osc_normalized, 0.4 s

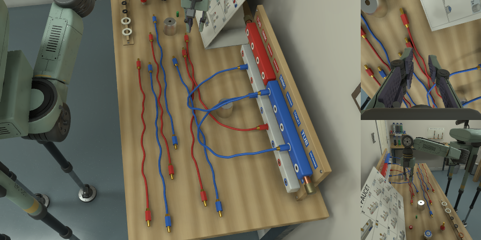R 699 300 151, 3 8 -100, 92 -40 0, 26. Base. Camera 516 -519 935, 8 51 -86, 99 -16 0

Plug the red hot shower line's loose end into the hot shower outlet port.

[-0.082, 0.360, -0.444, -0.022, 0.001, 0.439, 0.57, 0.000, 0.000, 0.000]
